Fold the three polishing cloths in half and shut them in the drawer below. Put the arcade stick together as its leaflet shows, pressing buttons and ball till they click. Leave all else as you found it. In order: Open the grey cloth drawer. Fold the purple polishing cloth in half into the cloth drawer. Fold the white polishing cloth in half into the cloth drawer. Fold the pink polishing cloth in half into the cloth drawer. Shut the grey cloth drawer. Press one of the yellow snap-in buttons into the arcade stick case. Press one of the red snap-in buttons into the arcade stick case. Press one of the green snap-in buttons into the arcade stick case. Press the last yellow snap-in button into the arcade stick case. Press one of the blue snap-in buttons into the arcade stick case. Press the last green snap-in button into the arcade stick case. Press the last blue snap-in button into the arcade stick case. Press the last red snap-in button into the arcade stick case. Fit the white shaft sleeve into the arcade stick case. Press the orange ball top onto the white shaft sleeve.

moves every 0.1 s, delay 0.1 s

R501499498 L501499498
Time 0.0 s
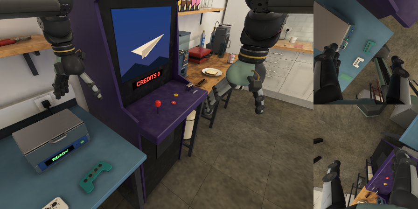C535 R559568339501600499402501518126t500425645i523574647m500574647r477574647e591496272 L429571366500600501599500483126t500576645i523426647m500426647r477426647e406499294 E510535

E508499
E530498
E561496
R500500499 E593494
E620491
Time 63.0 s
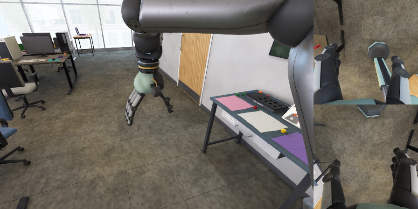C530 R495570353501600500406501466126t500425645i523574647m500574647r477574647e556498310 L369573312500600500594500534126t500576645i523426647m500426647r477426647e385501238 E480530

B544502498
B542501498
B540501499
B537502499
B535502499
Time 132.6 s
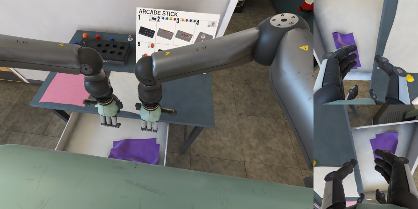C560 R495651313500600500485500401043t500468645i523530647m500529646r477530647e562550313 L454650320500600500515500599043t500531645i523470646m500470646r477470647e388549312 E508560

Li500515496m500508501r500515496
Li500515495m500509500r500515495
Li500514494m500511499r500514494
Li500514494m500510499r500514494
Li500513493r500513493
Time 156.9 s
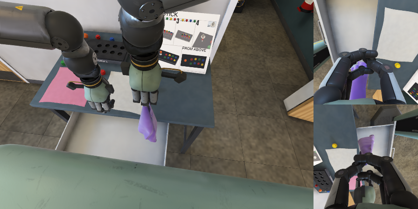C560 R494595309500600500485500401000t500492644i523486625m500509646r477486625e564500299 L452625320500600500515500599000t500500643i523514624m500488647r477514624e385528306 E508560

hold
hold
hold
hold
hold
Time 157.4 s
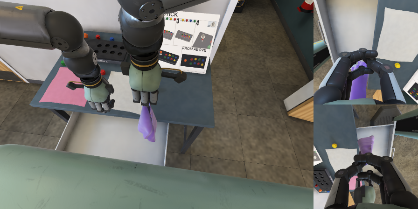C560 R494595309500600500485500401000t500492644i523486625m500509646r477486625e564500299 L452625320500600500515500599000t500500643i523514624m500488647r477514624e385528306 E508560

hold
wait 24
R503499499500501500500
R504499498500503500500
R506500498500504500500
R507500498500504500500
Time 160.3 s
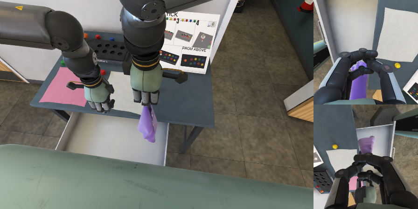C560 R495595309500600500482500402000t500492644i523486625m500509646r477486625e565500299 L452625320500600500515500599000t500500643i523514624m500488647r477514624e385528306 E508560

R508499498500505500500
R509499497500506500500
R510500497500506500500
R511500497501507500500
R512499497501508500500
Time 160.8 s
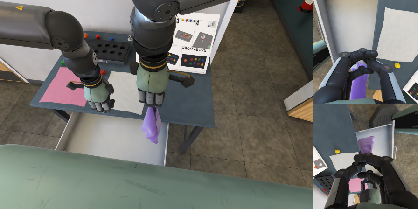C560 R499596308500600500472500404000t500492644i523486625m500509646r477486625e569501299 L452625320500600500515500599000t500500643i523514624m500488647r477514624e385528306 E508560

R512499497500508500500
R512500498499507500500
R512500497500507500500
R512500497500508500500
R512500497500508500500
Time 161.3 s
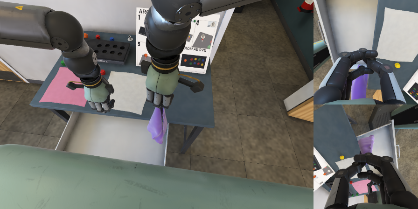C560 R506596307500600500457500410000t500492644i523486625m500509646r477486625e576502298 L452625320500600500515500599000t500500643i523514624m500488647r477514624e385528306 E508560

R513500497500508500500
R512499497500508500500e511499496
R512499497500508500500e510496494
R512500497500507500500e509495494
R512500497500507500500e509495494
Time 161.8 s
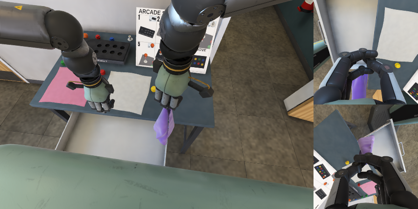C560 R512596306500600500444500417000t500492644i523486625m500509646r477486625e582501296 L452625320500600500515500599000t500500643i523514624m500488647r477514624e385528306 E508560

R512500497500508500500e509495493
R512499497500508500500
R513499497500508500500
R512500497500508500500
R512500497500508500500
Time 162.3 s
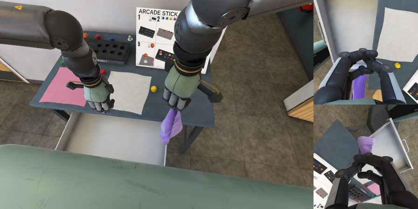C560 R517596305500600500433500426000t500492644i523486625m500509646r477486625e587500293 L452625320500600500515500599000t500500643i523514624m500488647r477514624e385528306 E508560

R512500497500507500500
R512499497500507500500
R512499497500508500500
R512500497500508500500
R512500497500508500500
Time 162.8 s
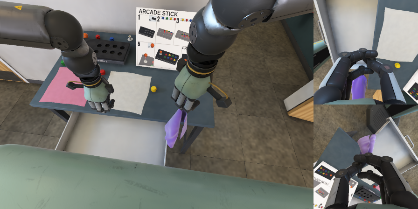C560 R524596304500600500423500436000t500492644i523486625m500509646r477486625e593501291 L452625320500600500515500599000t500500643i523514624m500488647r477514624e385528306 E508560

R512500498500508500500
R512500497500508500500
R512500497500508500500
R511500497500507500500
R511500497500507500500
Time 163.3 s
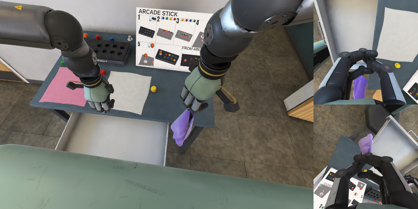C560 R530596303500600500414500449000t500492644i523486625m500509646r477486625e599502289 L452625320500600500515500599000t500500643i523514624m500488647r477514624e385528306 E508560

R510502497500508500500e507500495
R510504498500508500500
R508506499500507500500
R507508498500507500500
R506511499
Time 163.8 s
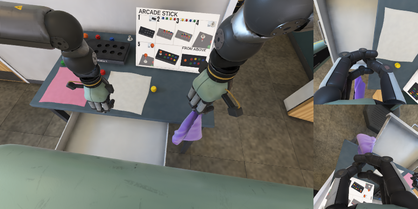C560 R535599303500600500407500463000t500492644i523486625m500509646r477486625e604504287 L452625320500600500515500599000t500500643i523514624m500488647r477514624e385528306 E508560

R505513499
R504515499
R503516500
R502519500
R501521500
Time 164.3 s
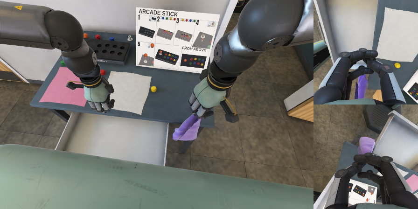C560 R537607303500600500407500463000t500492644i523486625m500509646r477486625e605509289 L452625320500600500515500599000t500500643i523514624m500488647r477514624e385528306 E508560

R501521500
R501521500
R501522500501501500500e495513509
R501522500e495512508
R500521501500500500500
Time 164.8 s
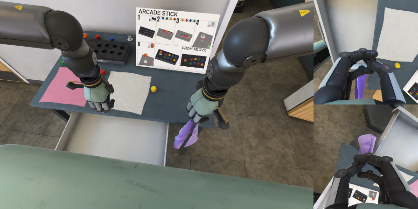C560 R537620304500600500407500464000t500492644i523486625m500509646r477486625e603516294 L452625320500600500515500599000t500500643i523514624m500488647r477514624e385528306 E508560

R501521501
R501521500
R501522500
R500522501
R501521500e500521506
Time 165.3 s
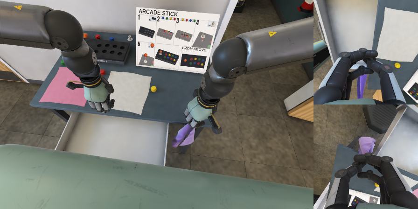C560 R537633305500600500407500464000t500492644i523486625m500509646r477486625e601526299 L452625320500600500515500599000t500500643i523514624m500488647r477514624e385528306 E508560

R501521500
R501521501
R501520503
R502519505
R501517506
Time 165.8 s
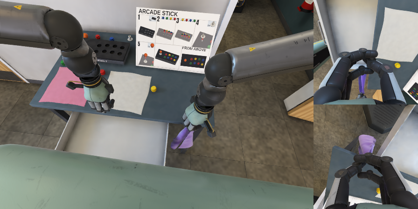C560 R538644306500600499407500463000t500492644i523486625m500509646r477486625e601534301 L452625320500600500515500599000t500500643i523514624m500488647r477514624e385528306 E508560

R501515508
R502514510
R503513512
R503512514
R503510516
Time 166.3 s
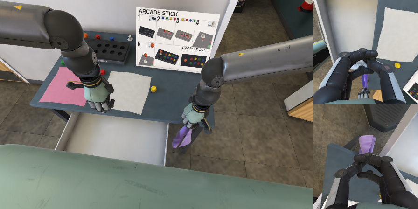C560 R539653313500600499407500463000t500492644i523486625m500509646r477486625e600541303 L452625320500600500515500599000t500500643i523514624m500488647r477514624e385528306 E508560

R503508518e497503502
R503507519e495500503
R503506519
R504505520501500500500
R504505520
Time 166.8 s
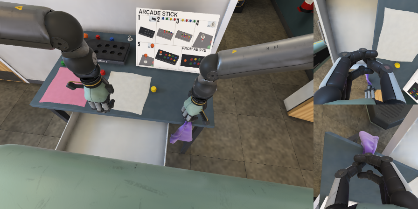C560 R540657323500600499407500463000t500492644i523486625m500509646r477486625e598543304 L452625320500600500515500599000t500500643i523514624m500488647r477514624e385528306 E508560

R504504520502500500500
R504503520503500500500
R504502520504500500500
R504501521504500499500
R504500520504500499500
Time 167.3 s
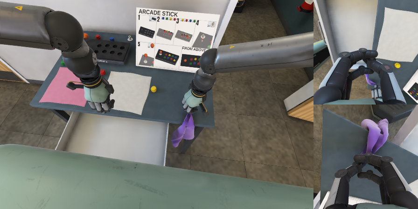C560 R542659334501600504407502463000t500493643i523486625m500510646r477486625e596545305 L452625320500600500515500599000t500500643i523514624m500488647r477514624e385528306 E508560

R504499521504500500500
R504499521503500500500
R504500521503500500500e493499503
R504500521504500500500
R504499521504500499500
